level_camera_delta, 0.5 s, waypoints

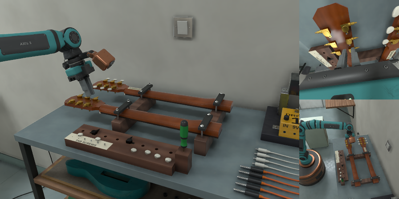R -263 437 1023, 29 95 -14, 44 0 90, 13. Base. Camera 555, -2 42 91, 100 4 0

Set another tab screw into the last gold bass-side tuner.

R513528313 B500500500
